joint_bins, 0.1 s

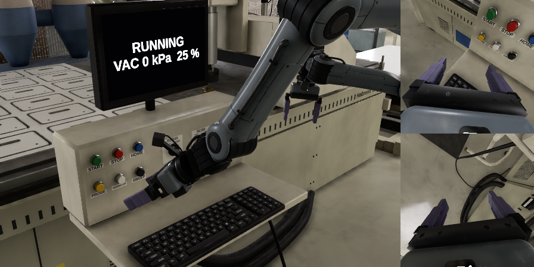R joints 32 -13 -33 70 54 -106 24, 534 9 134, -1 12 -99, 67 74 8, 94. L joints 17 99 -79 95 20 -24 -65, 369 735 153, 67 45 -58, 56 -83 0, 94. Torso joints 496. Base. Camera -365 1089 619, 76 -54 -37, -58 -81 -1

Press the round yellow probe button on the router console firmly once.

done
